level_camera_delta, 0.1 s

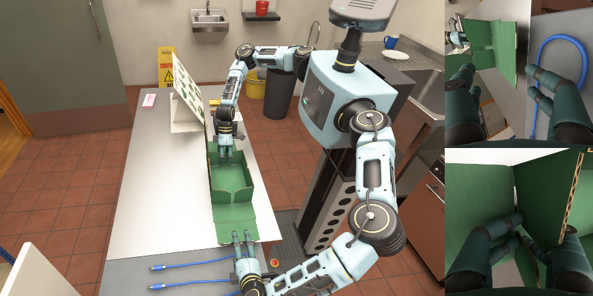R 29 814 826, 0 89 -45, 13 -45 -89, 0, tips 18 -1 127, 19 13 131, -19 8 126, -19 -7 125. L 76 761 370, -9 56 82, 7 83 -55, 65, tips 19 15 131, 19 -66 131, -19 -66 131, -19 21 131. Base. Camera 834, 2 66 75, 100 -2 0

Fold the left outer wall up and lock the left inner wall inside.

R498502503477499498500t501497503i500489496m500488494r500511495 L500500500500500500495t500495500i500500500m500499500r500495500 B500500500
